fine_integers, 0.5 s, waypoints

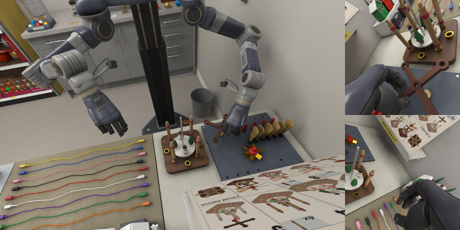R 513 -171 268, 0 0 -100, 86 51 0, 17, tips 15 31 124, 24 63 126, 6 63 125, -10 40 66, -21 39 60. L 490 262 72, 0 0 -100, -70 71 0, 9, tips 15 -35 124, 23 -59 125, 6 -58 125, -10 -42 57, -22 -41 52. Base. Camera 883 -16 708, -65 5 -76, 19 98 -9
51272,-17075,26799,-15580,-27262,-16,1673,1517,3110,12426,2380,6305,12551,575,6261,12490,-982,4031,6595,-2141,3879,5951,49034,26203,7178,-11962,29042,-2,866,1517,-3479,12431,2307,-5929,12511,553,-5761,12544,-1005,-4176,5658,-2175,-4143,5169,0,0,0

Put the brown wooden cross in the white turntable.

51247,-17107,26790,-15577,-27258,-34,1647,1529,3086,12430,2378,6312,12550,574,6253,12493,-987,4027,6605,-2099,3918,5954,49997,21558,18016,-12085,28996,-9,0,1622,-5393,11726,2174,-5030,12202,524,-4645,12038,-1070,-4222,5619,-2156,-4185,5133,-17,-11,-2
